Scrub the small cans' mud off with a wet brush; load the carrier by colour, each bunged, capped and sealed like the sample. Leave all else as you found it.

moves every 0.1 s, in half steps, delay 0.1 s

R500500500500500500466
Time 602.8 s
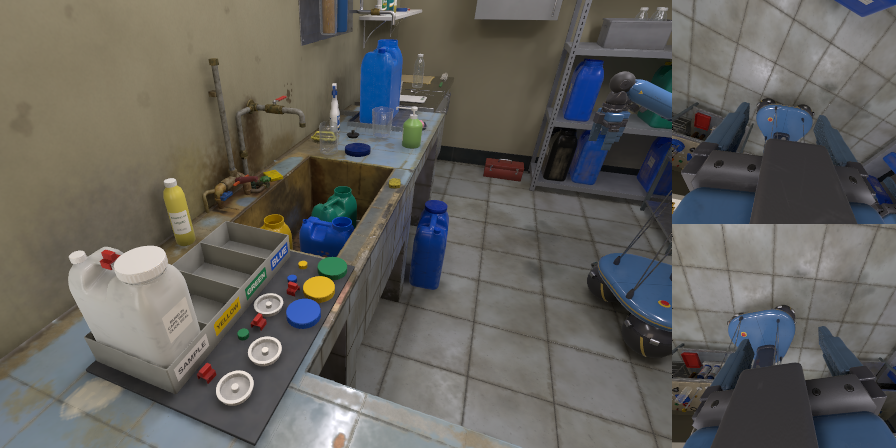C532 R826652683500600500510500599094e900618668 L758630602500600500510500599094e832593579

R493496507500508503500 L503498507504502505500
R480488518503518507500 L504496515508504513500
R459478532502536514500 L513490529514506518500
R438468552502556518500 L530482544521510522500
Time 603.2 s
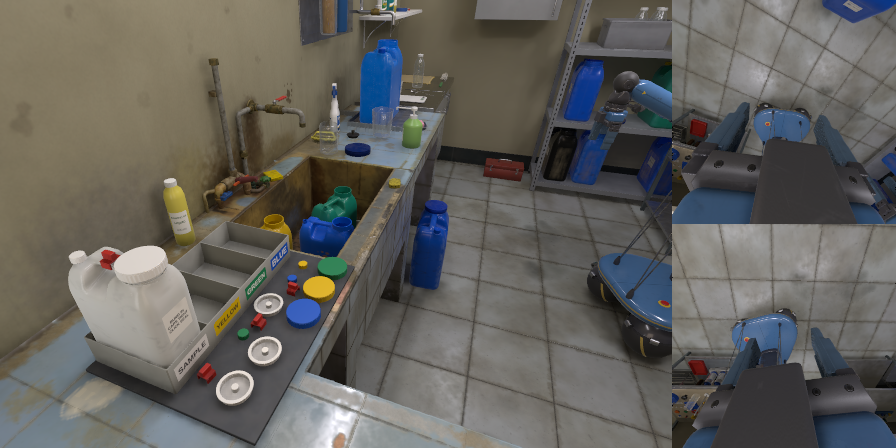C532 R823650686496600501520499598067e899618668 L759629604493600504512496599094e834595579

R423458566499570522500 L534480545519512521500
R419452572499576522500 L527484534514510515500
R420450573496578519500 L518490520508506506500
R420448573491578516500 L507496507504502501500
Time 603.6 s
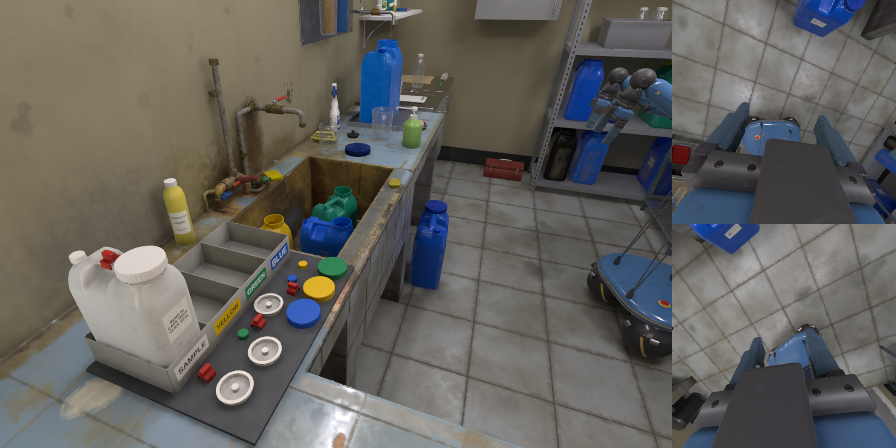C532 R806641700483598506567507574060e887617673 L765625612481597518521486597094e844603578

R423446573488576513500
R425446574488574513500
R427446573487574511500
R429444572486574509500
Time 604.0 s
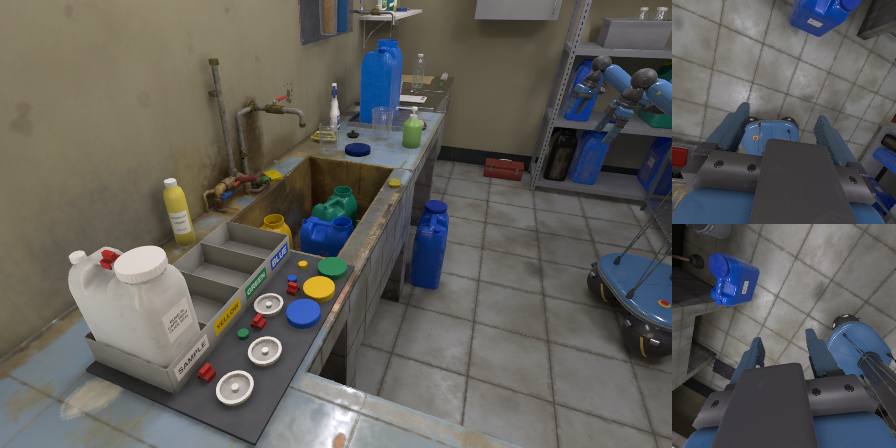C532 R789629717478597509595520524060e869611682 L765625613481596519521485597094e844603577

R430442570483574510500
R430442570483574510500
R433442570484572508500
R434444568485568507500
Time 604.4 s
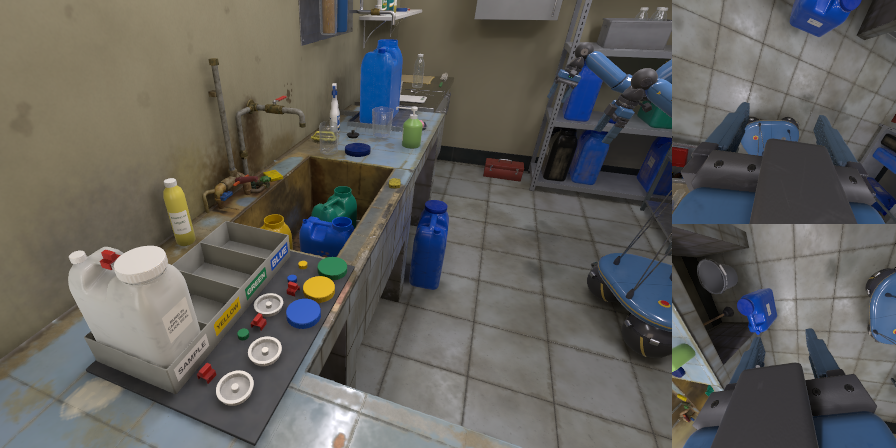C532 R773617733477597510591525467060e852599693 L765625613481596519521485597094e844603577

R447454553488556506500
R464468536491538506500
R482482519495520504500
R495492506499508502500
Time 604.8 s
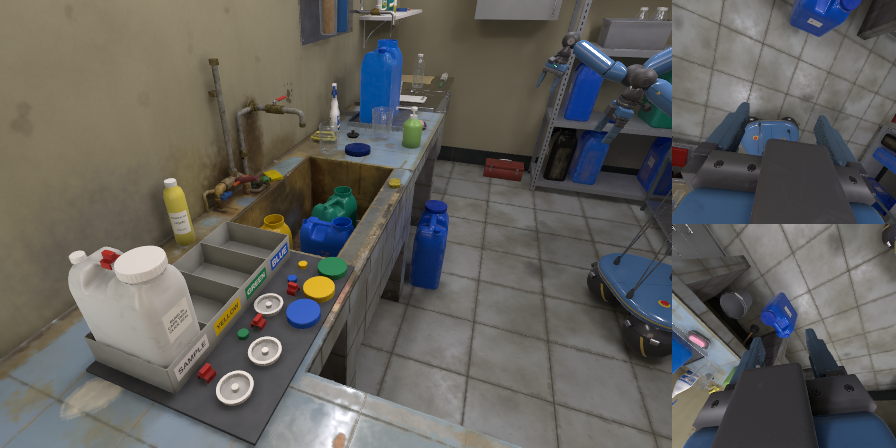C532 R763608743477597510571523434060e841585702 L765625613481596519521485597094e844603577

hold
hold
hold
hold
B501500500
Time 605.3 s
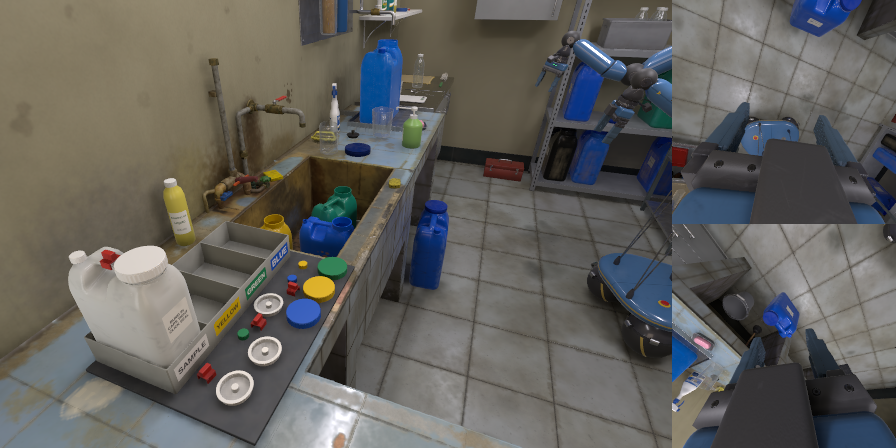C532 R763608744477597510570524433060e840584702 L765625613481596519521485597094e844603577

R500500500 B502501500
B504502500
B505502499
B506502499
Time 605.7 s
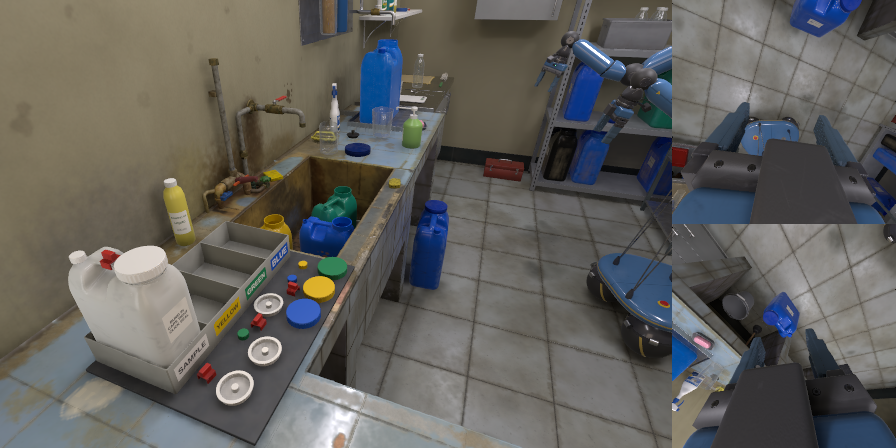C532 R762608743477597510570524433060e839584702 L764625613481596519521485597094e843603577

B507503499
B508503499
B509503499
B510504499
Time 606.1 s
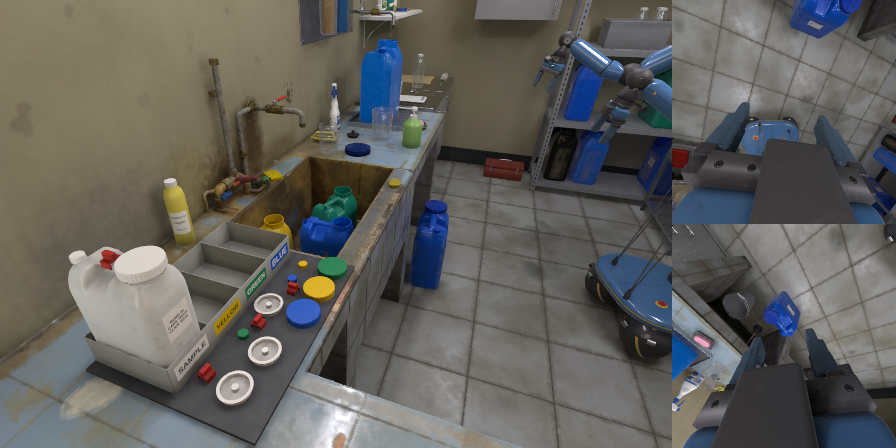C532 R759608743477597510570524432060e836584702 L761625612481596519521485597094e840603577

B511505499
B512505499
B513505499
B514505498
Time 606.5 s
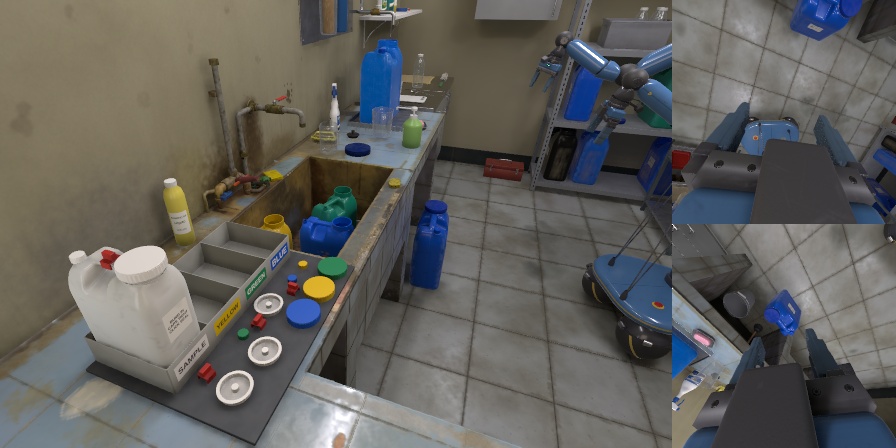C532 R754608742477597510570524432060e832584700 L756625611481596519522485597094e835603575

B515506498
B517506498
B518507498
B518507498
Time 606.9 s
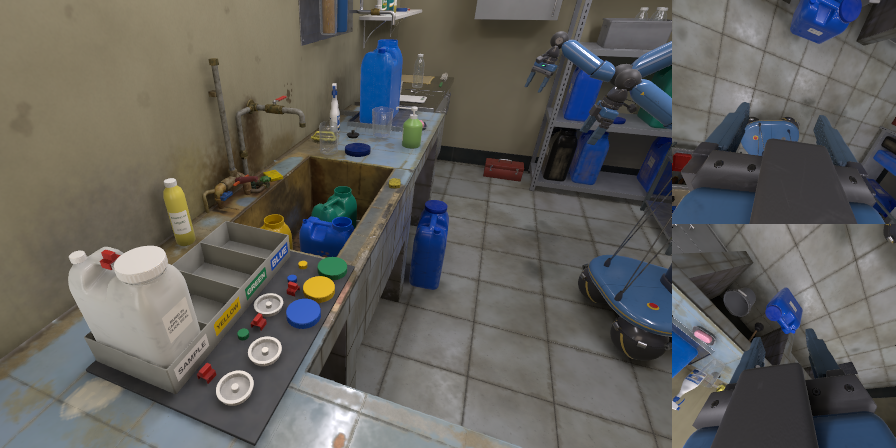C532 R748608741477597510569524432060e825584699 L749625610481596519522485596094e828603574

B519507498
B520508498
B521509498
B522509497
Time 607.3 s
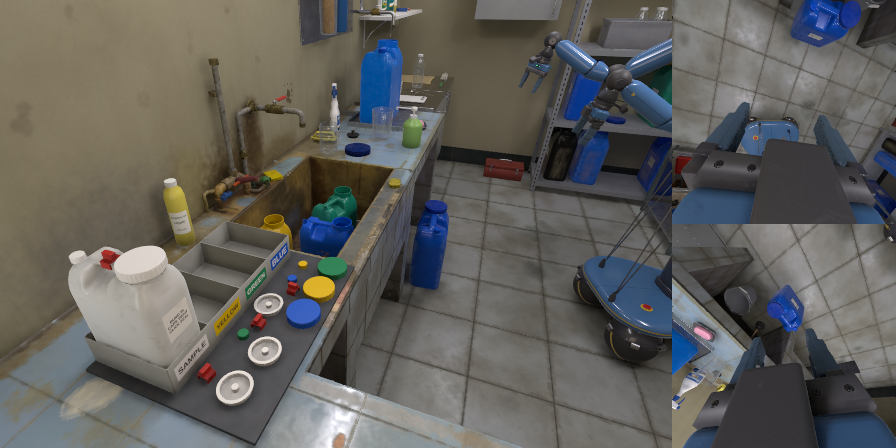C532 R739608740477597510569524431060e817584697 L740625609482596519523485596094e819603572

B523508497
B524509497
B525509498
B525510497
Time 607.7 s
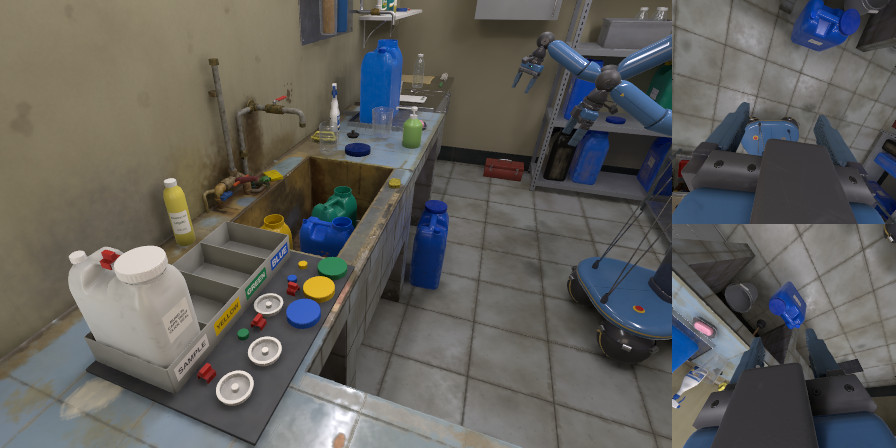C532 R730608738477597511568524431060e807584695 L729625607482596519524485596094e808603570

B526510497
B527511497
B528511497
B528511497
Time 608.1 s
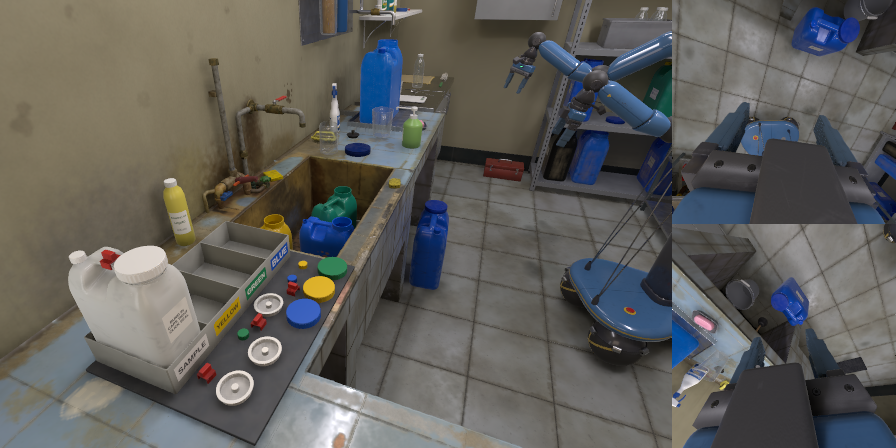C532 R719608736477597511568524430060e796584693 L717625606482596519525485596094e796603568

B529511497
B529511497
B530511496
B531512496
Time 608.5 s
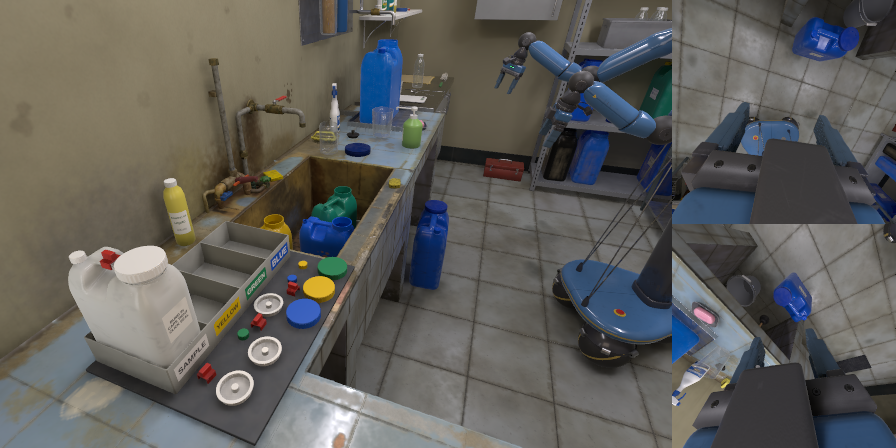C532 R707608735477597511567524430060e784584690 L703625604482596520525485596094e782603565

B531512497
B532512497
B532512497
B533513496
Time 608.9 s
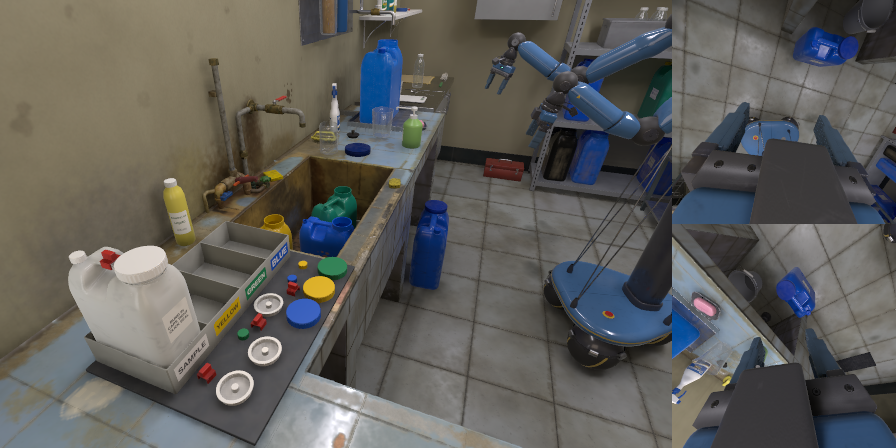C532 R694608733477597511566524429060e770584688 L689625602482596520526485595094e767603563

B533513496
B533513496
B534513496
B534513496
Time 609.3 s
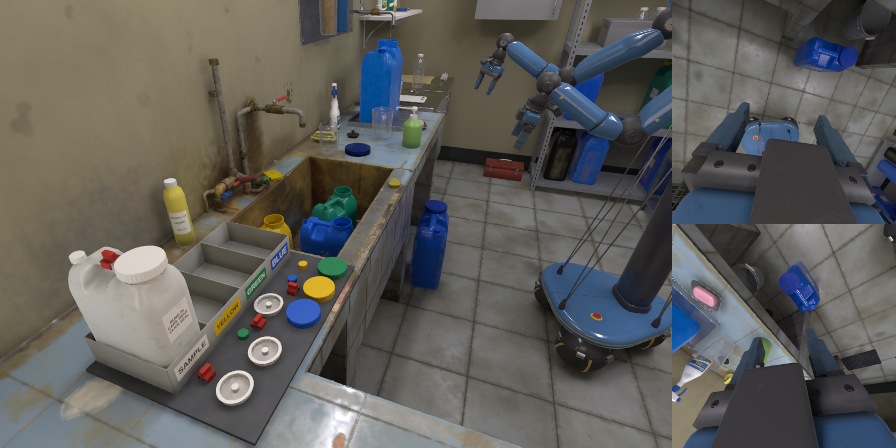C532 R680608732478597511565524428060e756584686 L673625601483596520528485595094e752603561

B534513496
B534513497
B535514496
B535514496
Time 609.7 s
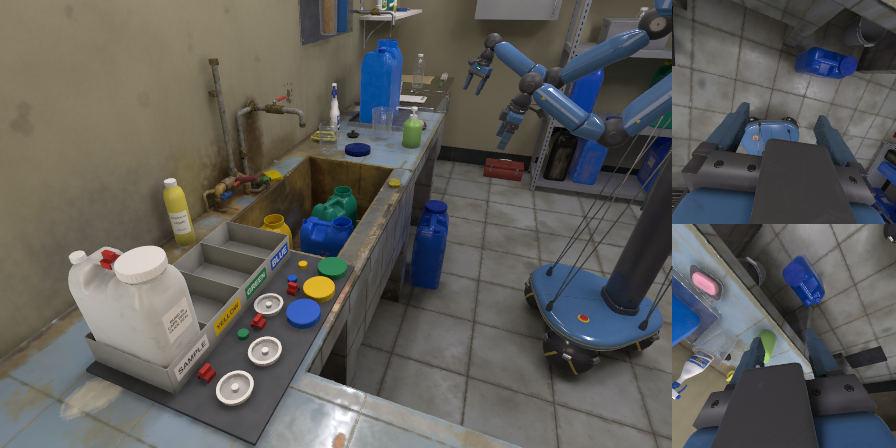C532 R665608730478597512564524427060e741584683 L657625600483596520529485595094e735603558

B535514496
B535513496
B535513496
B535513496
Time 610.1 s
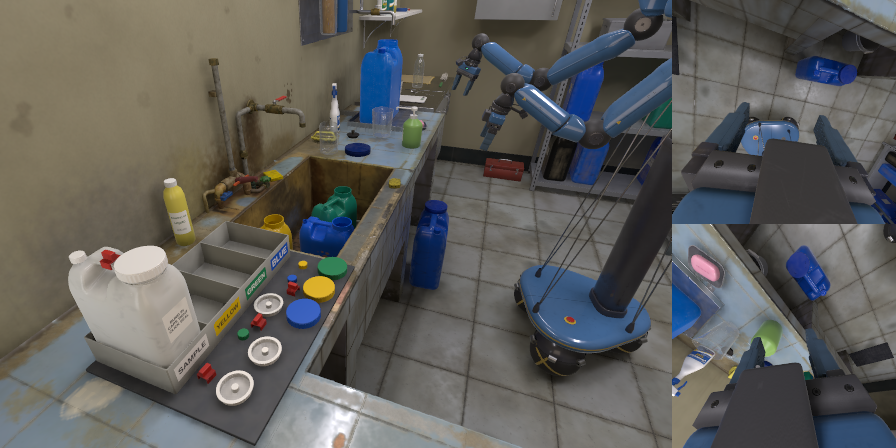C532 R651608729478597512563524426060e726584681 L641625598483596521530485594094e719603556

B535514496
B535514496
B535514496
B535513496
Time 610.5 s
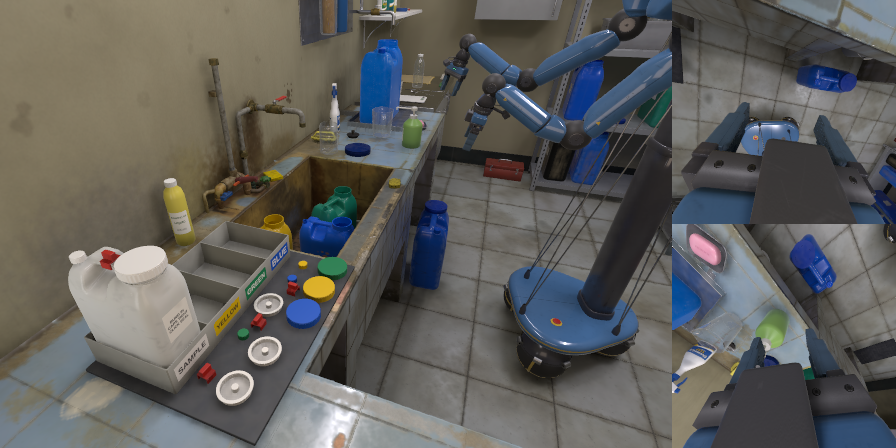C532 R636608728478597512563524426060e710584679 L625625597483596521531485594094e702603554

B535513497
B535513497
B534513496
B534513496
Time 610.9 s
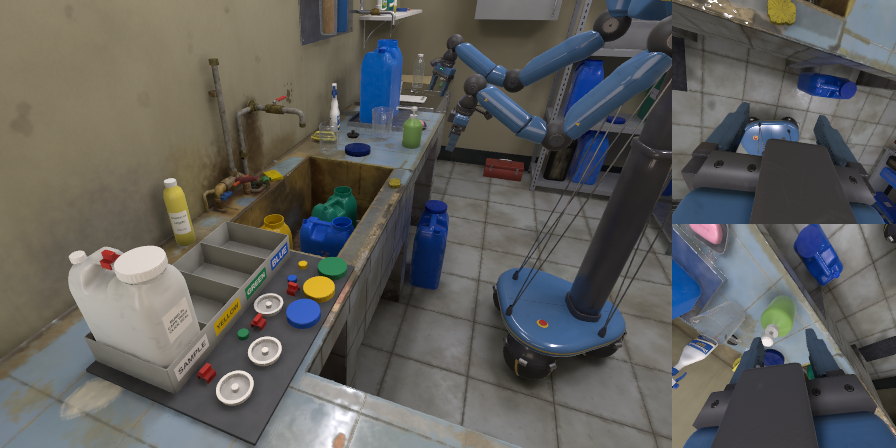C532 R621608727478597513562524425060e695584677 L609625596484596521532485594094e685603552

B533513496
B533513496
B533513496
B532513497
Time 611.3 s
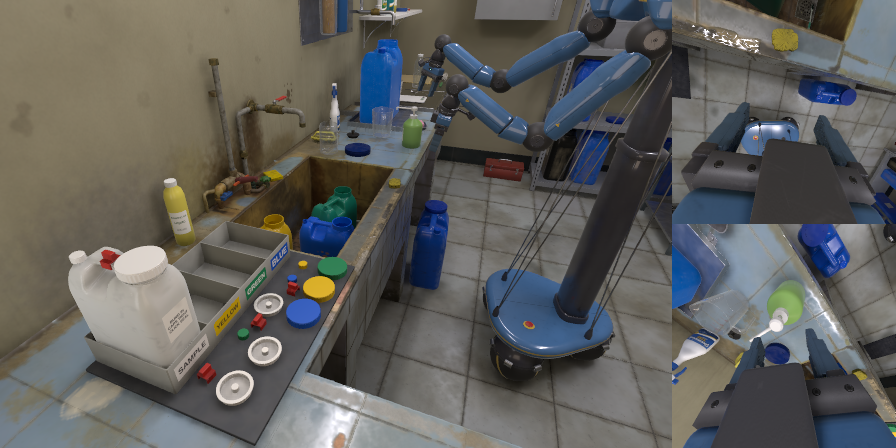C532 R607608726478597513561524424060e681584675 L593625596484596521533485593094e669603551

B532512497
B532512496
B531512496
B530512497
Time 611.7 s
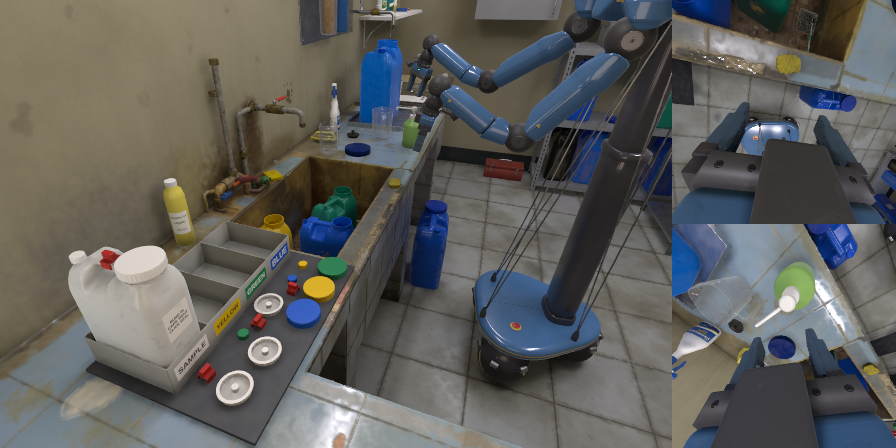C532 R594608725478597513560524424060e666584674 L578625596484596521534485593094e653603550

B530512497
B530511497
B529511497
B528511497
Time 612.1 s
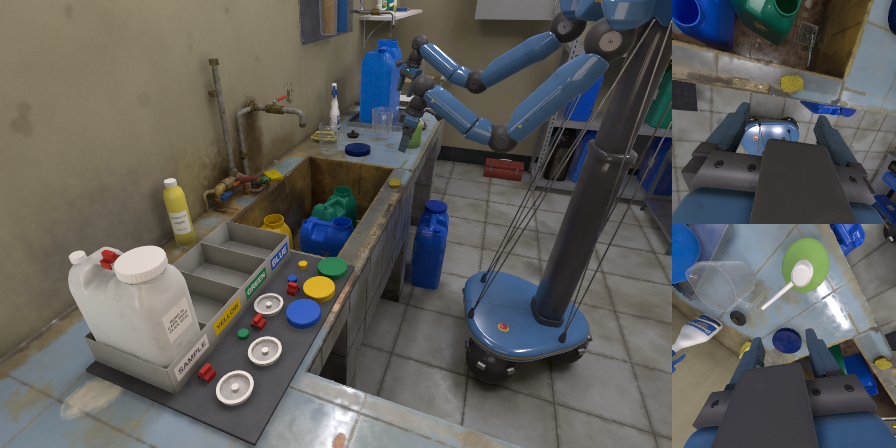C532 R581608725479597513559524423060e653584673 L564625595484596521535485592094e639603549

B527511496
B526510497
B526510497
B525510497
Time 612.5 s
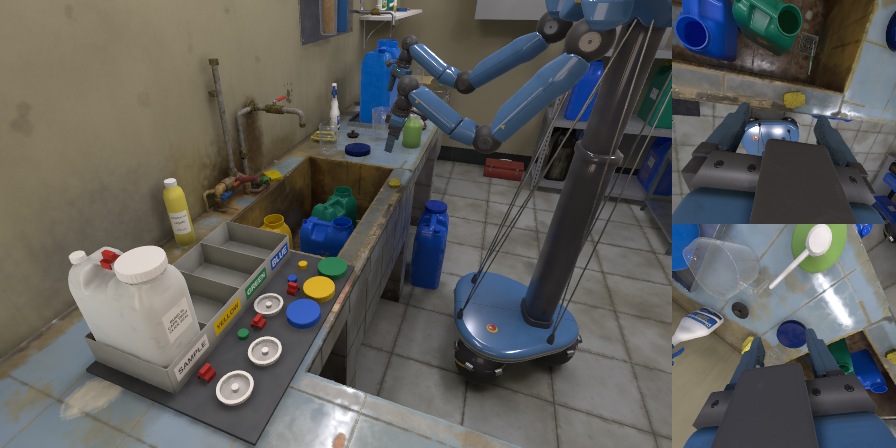C532 R570608725479597513559524422060e641584672 L552625595485596522536485592094e626603548

B524509497
B523509498
B523509498
B522508497
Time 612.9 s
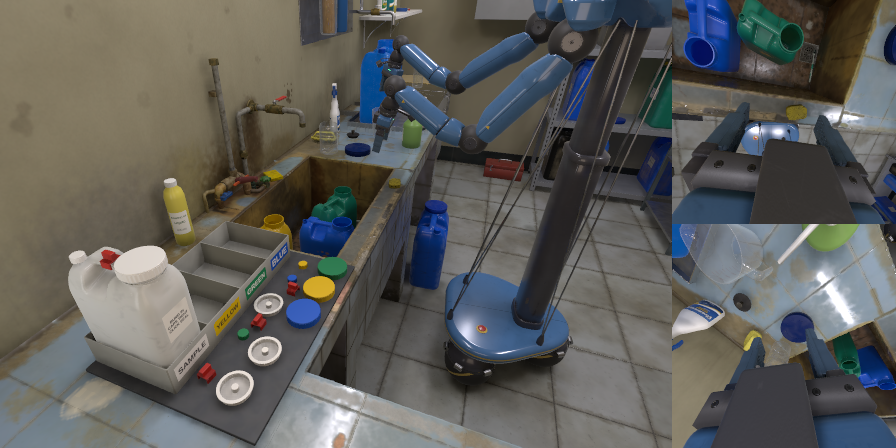C532 R560608724479597514558524422060e631584671 L541625595485596522537485592094e614603547

B521508497
B520508498
B519507498
B518507498
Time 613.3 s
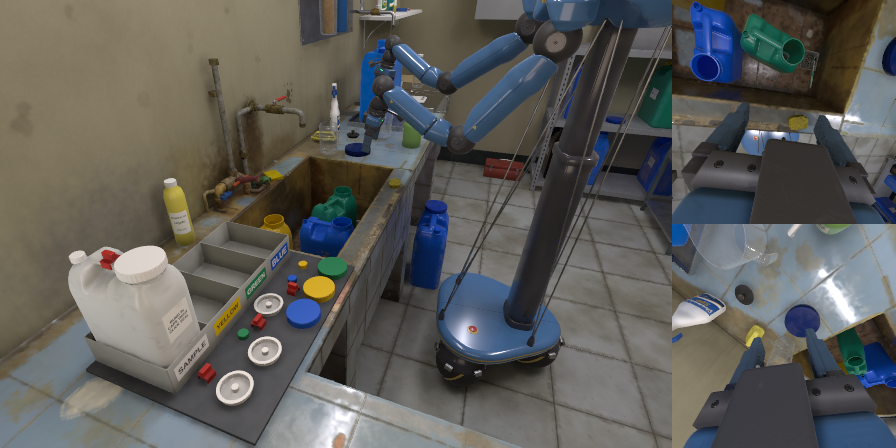C532 R551608725479597514557524422060e621584670 L531625595485596522537485592094e604603547

B517507498
B516506498
B515505499
B514505499
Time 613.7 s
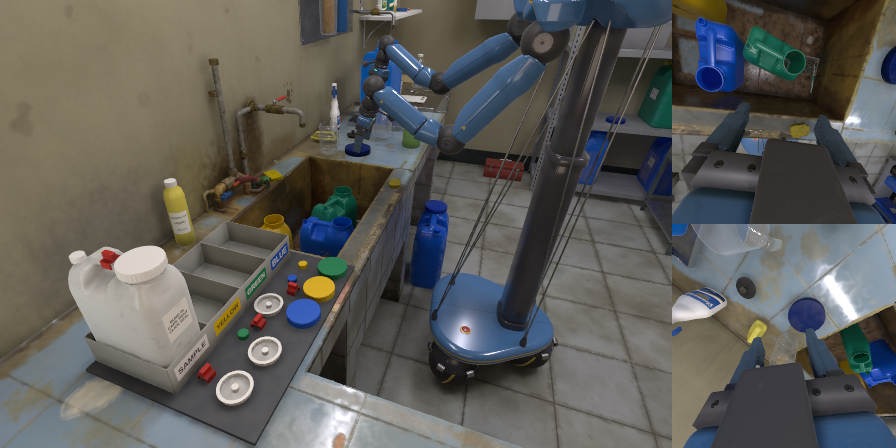C532 R544608725479597514557524421060e614584670 L523625595485596522538485591094e596603546

B513505499
B512505498
B510505499
B509504499
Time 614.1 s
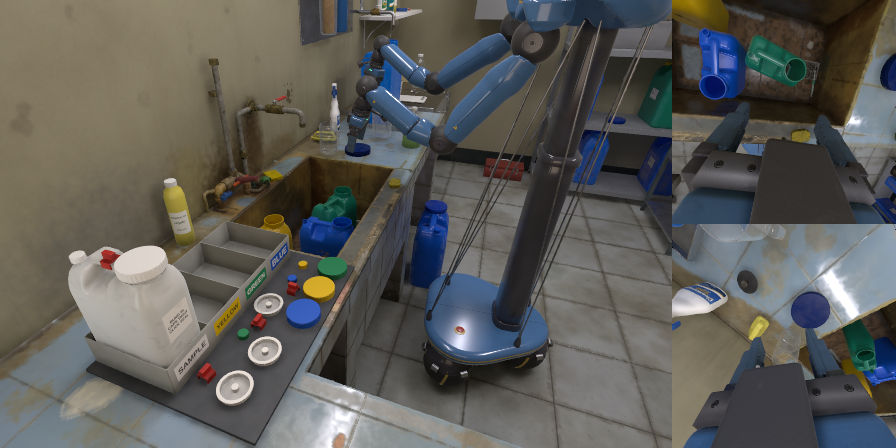C532 R539608725479597514557524421060e608584670 L517625596485596522538485591094e589603546

B508503499
B508503499
B507502499
B505502499
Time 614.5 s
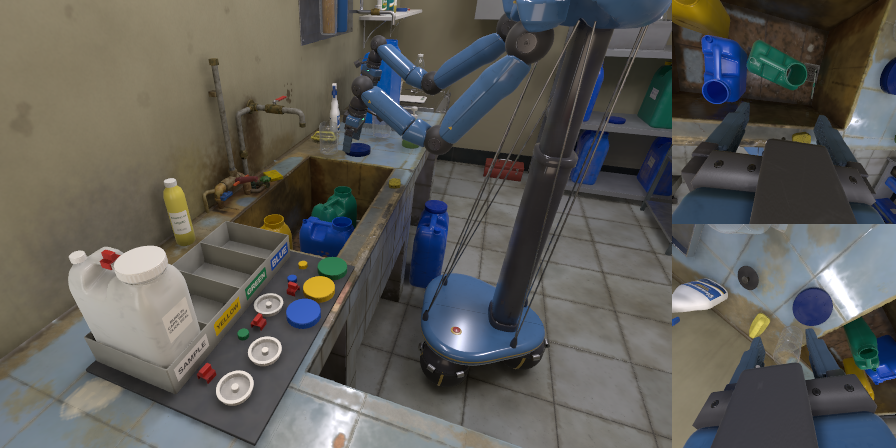C532 R536608724479597514556524421060e604584670 L514625595485596522539485591094e585603546

B504502500
B503501500
hold
B501500500
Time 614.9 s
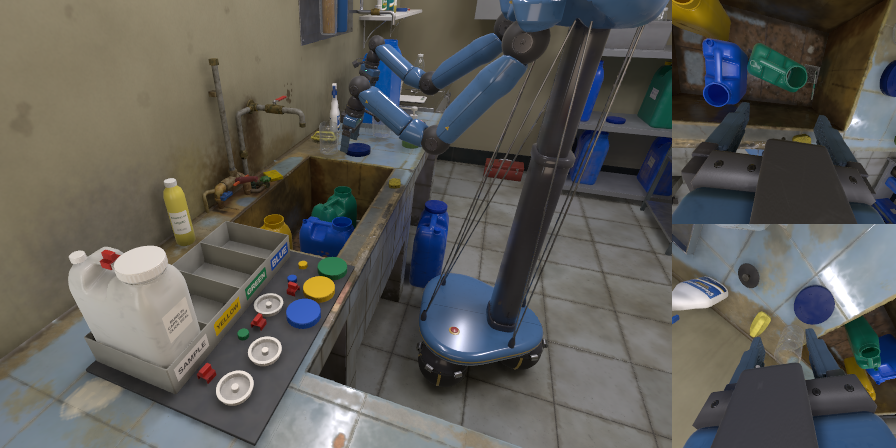C532 R534608725479597514556524421060e602584670 L512625596485596522539485591094e583603546

B503500500
B509500500
B515499500
B521499500
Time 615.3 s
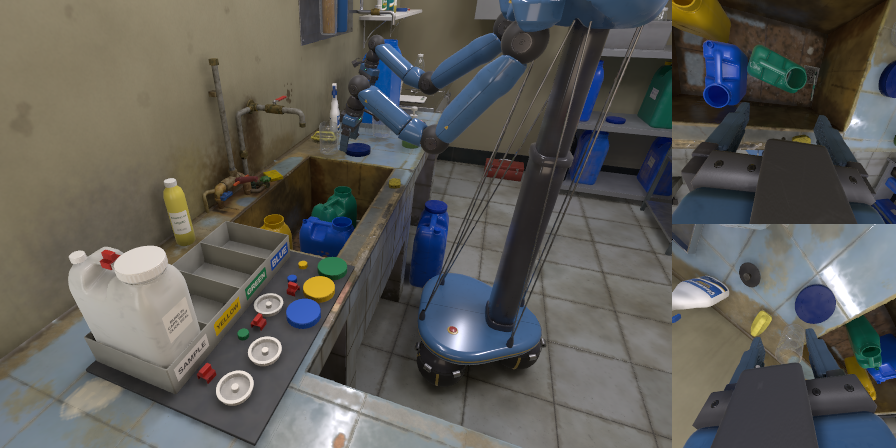C532 R533607725479597514556524421060e601584670 L511625596485596522539485591094e581603547

B524499500
B527499500
B528498500
B527498500
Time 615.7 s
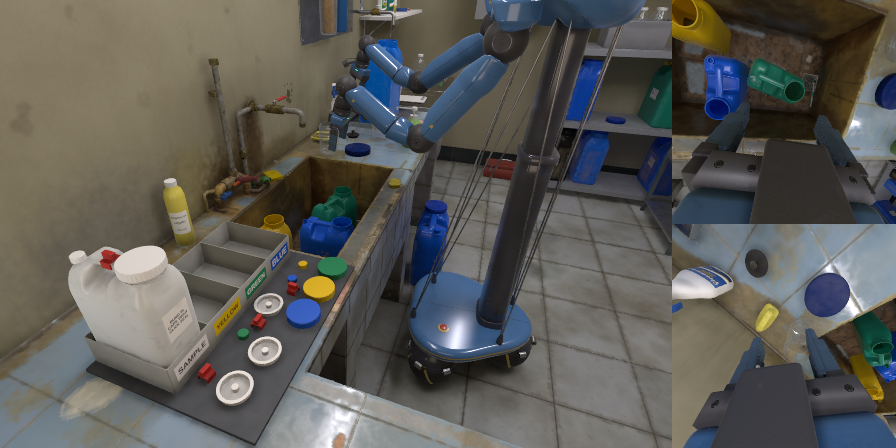C532 R521608729479597514556524421060e591584673 L499625600485596522539485591094e572603550

B524498500
B520499500
B515499500
B509500500
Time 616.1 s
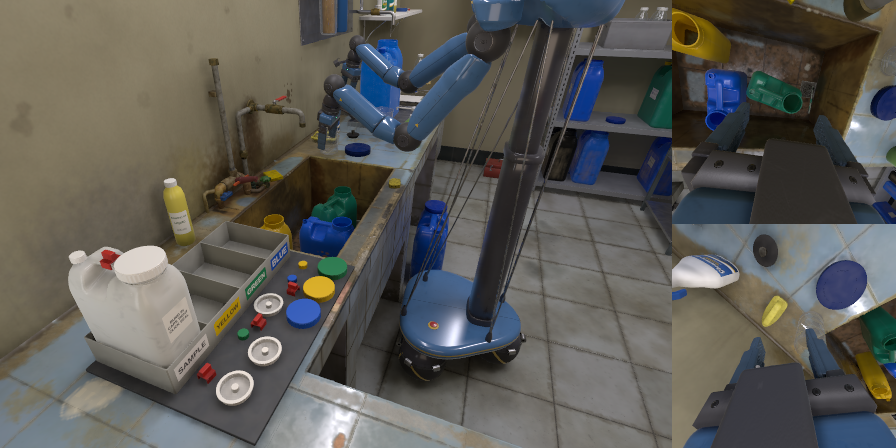C532 R511608733479597514556524421060e581584677 L489625604485596522539485591094e561603554

hold
hold
hold
hold
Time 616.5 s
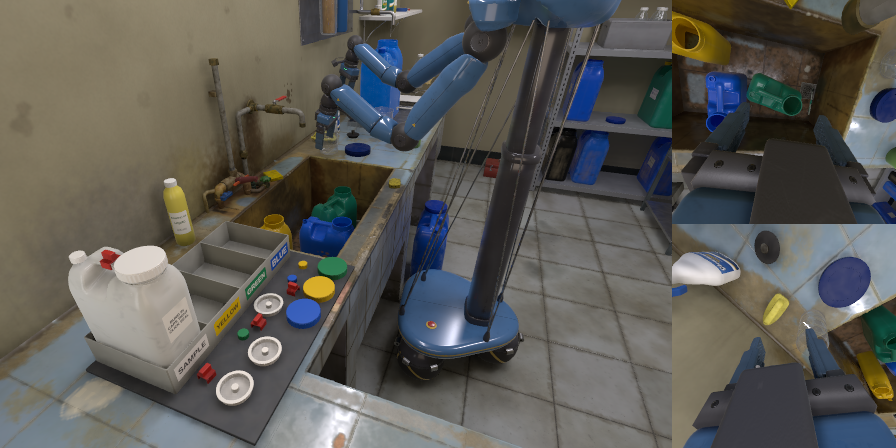C532 R510608733479597514556524421060e578584678 L488625604485596522539485591094e559603555

hold
hold
hold
hold
